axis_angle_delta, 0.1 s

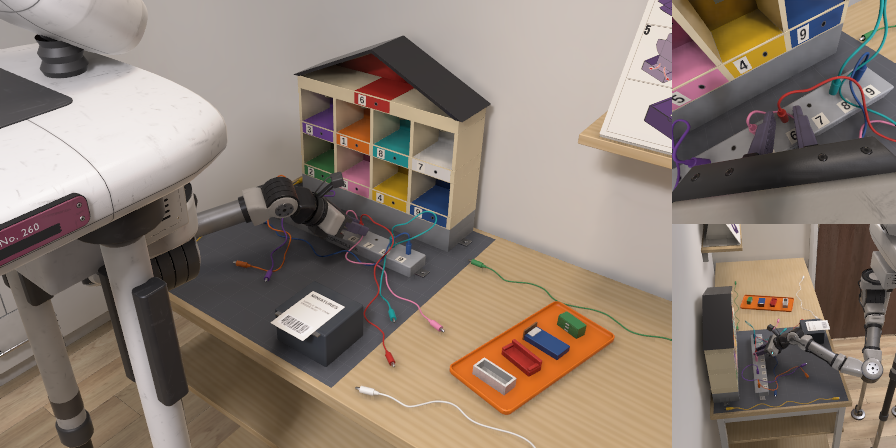R 785 57 50, 77 -27 -58, -33 -94 1, 26. Base. Camera -217 -740 865, 64 55 -53, 64 -77 -2

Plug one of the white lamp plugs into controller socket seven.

position: -1.1 0.4 1.1
base: 0.0 0.0 0.0
